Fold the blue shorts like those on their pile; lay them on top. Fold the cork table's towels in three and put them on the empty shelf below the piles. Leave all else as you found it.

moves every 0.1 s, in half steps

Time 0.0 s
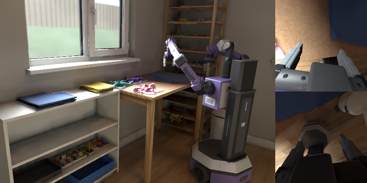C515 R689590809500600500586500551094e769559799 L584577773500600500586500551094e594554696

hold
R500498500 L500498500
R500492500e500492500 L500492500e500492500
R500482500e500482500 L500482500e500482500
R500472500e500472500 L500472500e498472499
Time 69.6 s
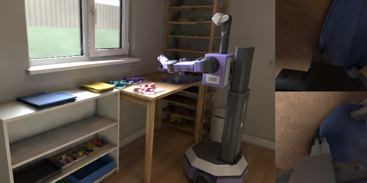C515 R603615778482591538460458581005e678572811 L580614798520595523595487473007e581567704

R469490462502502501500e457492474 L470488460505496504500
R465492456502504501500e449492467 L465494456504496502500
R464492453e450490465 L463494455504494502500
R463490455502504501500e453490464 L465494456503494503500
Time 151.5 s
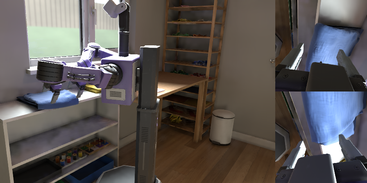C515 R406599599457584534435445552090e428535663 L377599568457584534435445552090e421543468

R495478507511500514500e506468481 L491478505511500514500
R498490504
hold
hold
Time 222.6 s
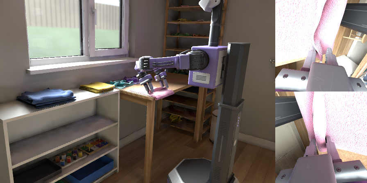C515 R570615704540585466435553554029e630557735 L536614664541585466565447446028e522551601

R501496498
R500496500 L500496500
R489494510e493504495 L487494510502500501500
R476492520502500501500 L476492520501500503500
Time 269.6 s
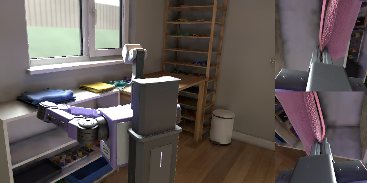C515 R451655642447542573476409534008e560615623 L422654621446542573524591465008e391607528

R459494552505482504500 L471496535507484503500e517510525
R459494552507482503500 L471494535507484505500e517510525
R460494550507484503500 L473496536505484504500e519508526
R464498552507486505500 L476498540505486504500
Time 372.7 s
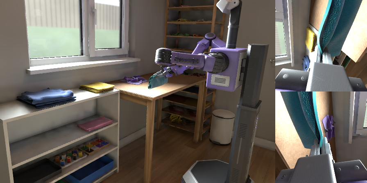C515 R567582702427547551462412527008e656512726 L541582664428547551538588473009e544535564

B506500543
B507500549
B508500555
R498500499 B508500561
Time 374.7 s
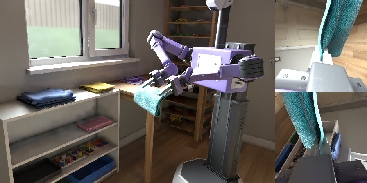C515 R516582565421547460458412479008e536512654 L537582524421547459541588521009e627535480

B509501570
B509501566
B509501561
R499500502 L499500502 B508501555
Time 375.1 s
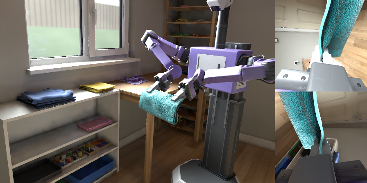C515 R524582538431547445463412471008e525512630 L552582502431547445536589529009e649535477

B507501549
B506501543
R501498503 B505501537
B504501530
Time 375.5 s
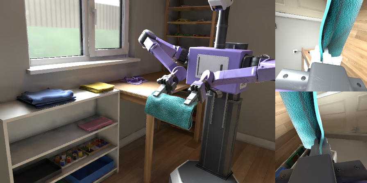C515 R531582521439547436467412467008e521512613 L564582490439547436532589534009e664535477

L499498502 B503501523
R499500502 B502501516
R498500504 L497498503 B501501509
B502501504
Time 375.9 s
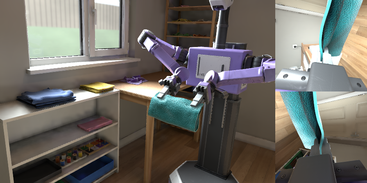C515 R535582515442547433469412465008e520512606 L570582485442547433530589535009e669535478

B507501501
R498500499502500501500 B515500500
B525500498
L498504495 B534500496
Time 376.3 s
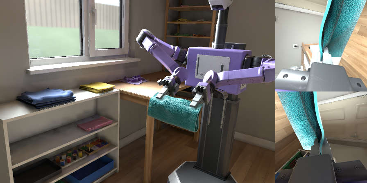C515 R532582511442547433469412465008e517512601 L567582481443546432530589535009e667535474

B542500496
B549500496
B555500497
B561500497
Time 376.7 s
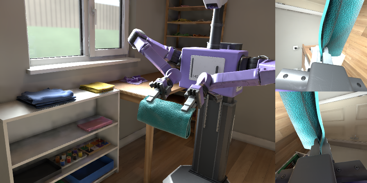C515 R519582495442547433469412464008e503512585 L554582465443546432530589535009e654535459

B565499497
B569499497
B571499499
B572500500
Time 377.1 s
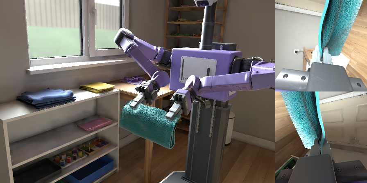C515 R499582474442547433469412465008e485512564 L534582444442547433530589535009e634535437

B572499500
B571499500
B569500501
B565500502
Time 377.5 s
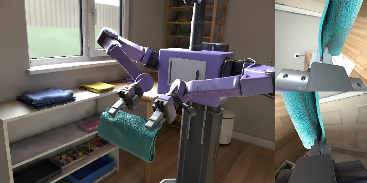C515 R480582451442547433469412464008e465512542 L514582421442547433530588535009e615535414

B560500501
B555500500
B549500501
B541500500
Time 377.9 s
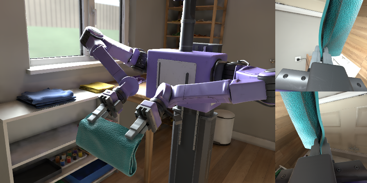C515 R464582433442547433469412464008e449512523 L499582403443547433530588536009e599535396

B533500500
B525500500
B516500500
hold
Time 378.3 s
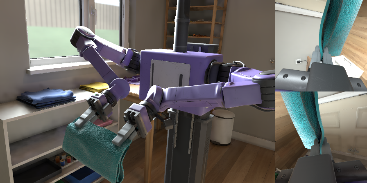C515 R457583424442547433469412464008e442512515 L491583394442547433530588536009e592535388

B502500498
B501500492
B503500484
B504500477
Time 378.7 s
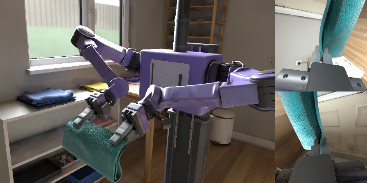C515 R455582427441547435468412465008e442512517 L489582396441546434531589535009e588535386

L496502500 B506499470
R499500502 B507499462
L499498502500502500500 B508499455
R498500504 B508499450
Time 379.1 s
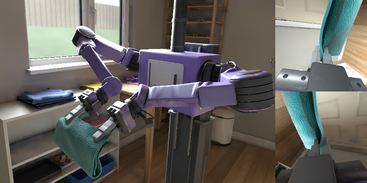C515 R444582436434547441465412469008e441512528 L474582402434547441535589531009e572535382

B510499444
L499500502 B511499439
Le497508501 B512499434
B512499430
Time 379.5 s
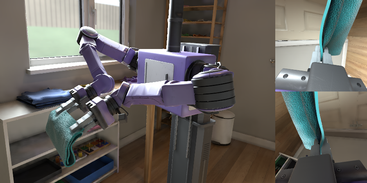C515 R429582455425547454460412475008e442512546 L453582416424547454540588524009e546535379

R499498502 B513499425
B514499422
B515498419
R499500502498502499500 L499500502 B515498417
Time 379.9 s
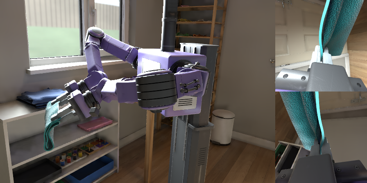C515 R415582483416547472456412485008e448512569 L429582439416547473544588515009e512536382

B515498415
B515498415
B515498414
B515498415
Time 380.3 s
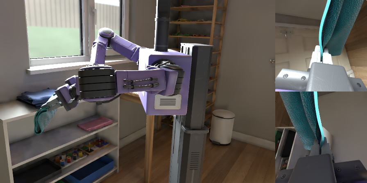C515 R407582517412547495453412497008e461512591 L410582471412547495546588503009e475536394

B515498416
B514498417
B514498418
B514498421
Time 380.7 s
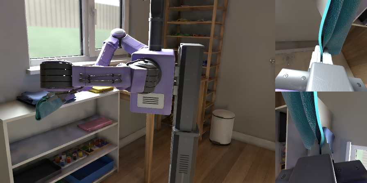C515 R408582551413547517454412509008e479512609 L399582505413547517546588492009e444536415

B513498425
B512498429
R501500498 B512498432
B511498436
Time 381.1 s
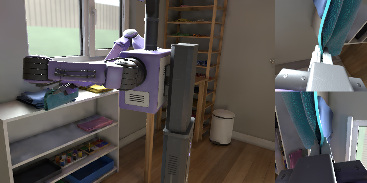C515 R415582579419547535457412519008e497512620 L397582537419547535543588482009e421536439

B510498442
B509498448
R501498498 B508498454
B506499460
